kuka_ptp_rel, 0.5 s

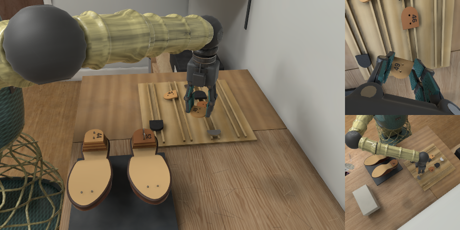R joints 118 26 61 96 -66 -74 -13, 769 -42 93, 1 0 -100, 95 -31 0, 48. Torso joints 443. Base. Camera 694 -889 655, -1 82 -58, 100 3 3

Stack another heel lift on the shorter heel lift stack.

PTP_REL {A1 6.88, A2 3.64, A3 -4.90, A4 5.55, A5 3.58, A6 1.31, A7 34.68}
GRIP(37.9)
SET_torso({t1 1.1})
